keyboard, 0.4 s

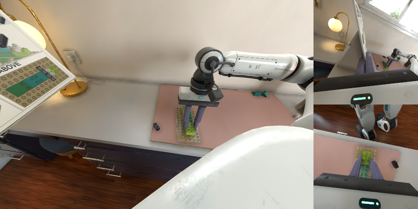R 138 377 251, -2 98 -17, -100 0 9, 30. L -408 55 -34, 29 22 93, 85 -50 -15, 3. Base. Camera 440, 0 71 71, 100 0 0

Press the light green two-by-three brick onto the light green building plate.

R> d1 r10 z15 L> x3
